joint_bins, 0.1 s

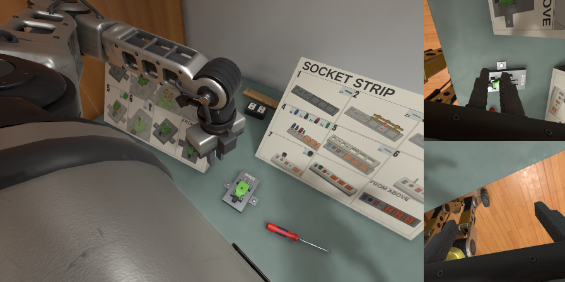R joints 28 105 -5 129 -64 99 -143, 269 -354 1140, 0 0 -100, 0 -100 0, 110. L joints 69 69 -88 140 -108 85 154, 275 229 932, 0 0 -100, 99 -13 0, 16. Torso joints 465. Base. Head 46 53. Camera 92 53 1330, 42 43 -80, 72 -70 0

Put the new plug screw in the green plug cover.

130 128 126 128 128 128 128 255 128 128 128 128 128 128 128 38 128 128 128 116 128 128
